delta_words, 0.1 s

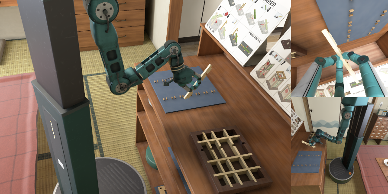R 268 819 1077, 64 70 32, 24 -58 78, 3, tips 0 -6 152, 14 8 152, -6 3 151. Base. Camera 1724, 3 64 77, 100 -4 0

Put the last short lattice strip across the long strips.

R right 25 up 2 near 33 tipaway 12 cw 20 tipright 1 open 20t500523485i471483478m527485476 B500500500
